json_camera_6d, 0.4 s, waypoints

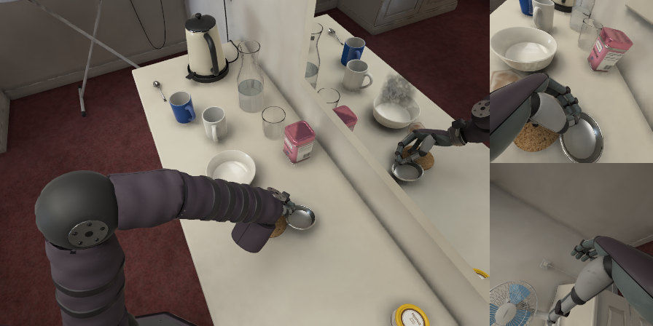R 84 864 151, 83 -51 20, 55 73 -40, 114, tips 15 -24 137, 21 109 141, 4 109 141, -13 110 136, -28 111 118. L 135 132 848, 74 22 64, 48 49 -73, 0, tips 15 -38 139, 24 -46 140, 6 -48 140, -10 -36 57, -23 -35 52. Camera 796, -5 -58 -82
{"right": {"position": [0.084, 0.864, 0.151], "rotation": [-0.059, -0.444, -0.894, 0.548, 0.734, -0.401], "gripper": 0.114, "thumb": [0.015, -0.024, 0.137], "index": [0.021, 0.109, 0.141], "middle": [0.004, 0.109, 0.141], "ring": [-0.013, 0.110, 0.136], "little": [-0.028, 0.111, 0.118]}, "left": {"position": [0.135, 0.132, 0.848], "rotation": [0.475, -0.844, -0.250, 0.484, 0.487, -0.727], "gripper": 0.000, "thumb": [0.015, -0.038, 0.139], "index": [0.024, -0.046, 0.140], "middle": [0.006, -0.048, 0.140], "ring": [-0.010, -0.036, 0.057], "little": [-0.023, -0.035, 0.052]}}

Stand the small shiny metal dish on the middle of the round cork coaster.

{"right": {"position": [0.084, 0.864, 0.151], "rotation": [-0.060, -0.444, -0.894, 0.548, 0.734, -0.401], "gripper": 0.114, "thumb": [0.015, -0.024, 0.137], "index": [0.021, 0.109, 0.141], "middle": [0.004, 0.109, 0.141], "ring": [-0.013, 0.110, 0.136], "little": [-0.028, 0.111, 0.118]}, "left": {"position": [0.124, 0.112, 0.817], "rotation": [0.413, -0.885, -0.215, 0.569, 0.435, -0.698], "gripper": 0.000, "thumb": [0.015, -0.049, 0.135], "index": [0.022, -0.040, 0.137], "middle": [0.005, -0.039, 0.136], "ring": [-0.010, -0.037, 0.057], "little": [-0.023, -0.035, 0.052]}}
